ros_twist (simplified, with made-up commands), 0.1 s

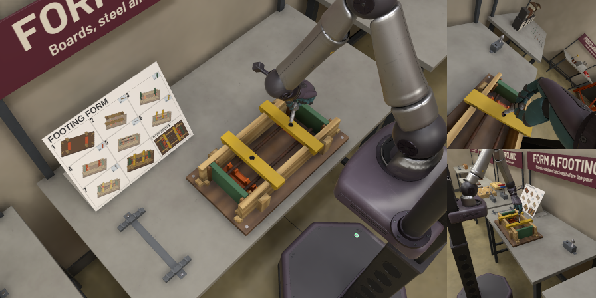R 419 -18 1042, 1 0 -100, 0 -100 0, 11, tips 15 34 124, 23 59 125, 6 62 125, -10 43 56, -22 42 51. Base. Camera -46 713 2154, 38 -35 -85, -69 -72 -1

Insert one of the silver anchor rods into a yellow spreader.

twist: {linear: {x: 0.000, y: 0.000, z: 0.000}, angular: {x: 0.00, y: 0.00, z: 0.00}}
gripper: {position: 0.000}
thumb: {thumb_x: 0.000, thumb_y: 0.000, thumb_z: 0.000}
index: {index_x: 0.000, index_y: 0.000, index_z: 0.000}
middle: {middle_x: 0.000, middle_y: 0.000, middle_z: 0.000}
ring: {ring_x: 0.000, ring_y: 0.000, ring_z: 0.000}
little: {little_x: 0.000, little_y: 0.000, little_z: 0.000}
cmd_vel: {linear: {x: 0.000, y: 0.000}, angular: {z: 0.00}}
